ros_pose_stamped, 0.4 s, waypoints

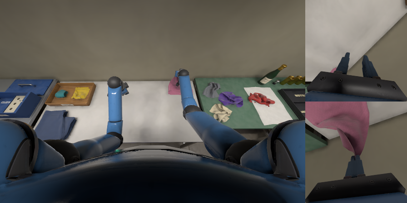R 797 -250 245, 71 -11 -69, 16 99 1, 2. L 571 214 296, 42 0 -91, 78 50 37, 40. Base. Head 0 60. Camera 97 0 945, 50 0 -87, 0 -100 0
right_pose: {position: {x: 0.7967, y: -0.2495, z: 0.2455}, orientation: {x: 0.077, y: 0.917, z: -0.029, w: 0.390}}
right_gripper: {position: 0.0018}
left_pose: {position: {x: 0.5708, y: 0.2140, z: 0.2957}, orientation: {x: 0.487, y: 0.846, z: 0.108, w: 0.188}}
left_gripper: {position: 0.0398}
base: {forward: 0.0000, left: 0.0000, turn_left: 0.000}
head: {pan: 0.001, tilt: 1.048}

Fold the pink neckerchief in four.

right_pose: {position: {x: 0.7949, y: -0.2488, z: 0.2522}, orientation: {x: 0.061, y: 0.917, z: -0.022, w: 0.395}}
right_gripper: {position: 0.0000}
left_pose: {position: {x: 0.5690, y: 0.2126, z: 0.2935}, orientation: {x: 0.481, y: 0.847, z: 0.091, w: 0.208}}
left_gripper: {position: 0.0428}
base: {forward: 0.0000, left: 0.0001, turn_left: 0.000}
